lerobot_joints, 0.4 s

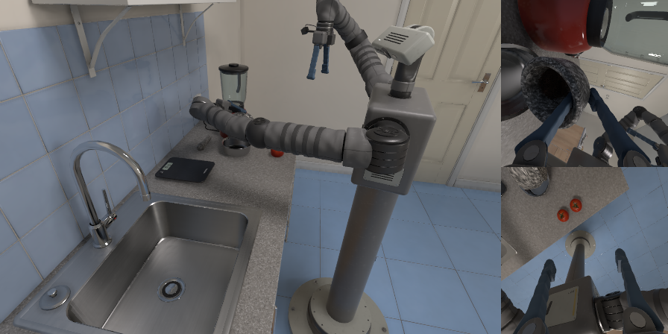R joints 135 49 -85 113 -103 146 -151, 327 -214 1298, 0 0 -100, -22 -98 0, 124. L joints 85 2 -80 30 -62 99 -27, 641 -123 1096, -30 -89 -35, -12 -33 94, 14. Camera 105 993 1563, 34 -78 -52, -91 -41 1
{"right_j1.pos": 134.8, "right_j2.pos": 49.2, "right_j3.pos": -84.6, "right_j4.pos": 112.9, "right_j5.pos": -103.1, "right_j6.pos": 145.7, "right_j7.pos": -151.2, "right_grip.pos": 100, "left_j1.pos": 84.7, "left_j2.pos": 2.0, "left_j3.pos": -79.7, "left_j4.pos": 29.8, "left_j5.pos": -62.5, "left_j6.pos": 98.9, "left_j7.pos": -27.2, "left_grip.pos": 11}

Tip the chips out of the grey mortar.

{"right_j1.pos": 134.8, "right_j2.pos": 49.1, "right_j3.pos": -84.5, "right_j4.pos": 112.9, "right_j5.pos": -103.1, "right_j6.pos": 145.8, "right_j7.pos": -151.1, "right_grip.pos": 100, "left_j1.pos": 77.5, "left_j2.pos": 6.8, "left_j3.pos": -71.7, "left_j4.pos": 36.4, "left_j5.pos": -55.0, "left_j6.pos": 92.4, "left_j7.pos": -26.5, "left_grip.pos": 1}
